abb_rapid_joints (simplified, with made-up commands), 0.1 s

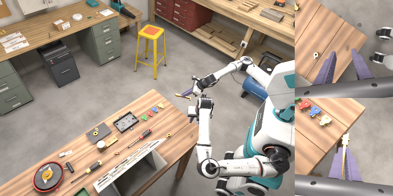R joints 90 41 -92 100 -119 68 57, 613 -160 979, 57 8 -82, 15 -99 0, 7. L joints 89 33 -64 101 -86 101 0, 458 91 1079, 9 -23 -97, -93 -36 0, 40. Torso joints 375. Base. Camera 410 826 2103, 29 -57 -77, -89 -45 0
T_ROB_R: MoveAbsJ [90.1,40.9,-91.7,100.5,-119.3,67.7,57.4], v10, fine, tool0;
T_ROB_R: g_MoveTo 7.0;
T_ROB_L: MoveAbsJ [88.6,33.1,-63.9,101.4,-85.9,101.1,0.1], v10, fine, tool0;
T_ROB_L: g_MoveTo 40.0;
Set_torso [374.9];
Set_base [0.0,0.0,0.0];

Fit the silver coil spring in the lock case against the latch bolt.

T_ROB_R: MoveAbsJ [90.2,40.8,-91.7,100.4,-119.3,68.0,57.2], v10, fine, tool0;
T_ROB_R: g_MoveTo 0.0;
T_ROB_L: MoveAbsJ [85.2,30.4,-68.8,101.0,-89.8,100.8,-6.4], v400, fine, tool0;
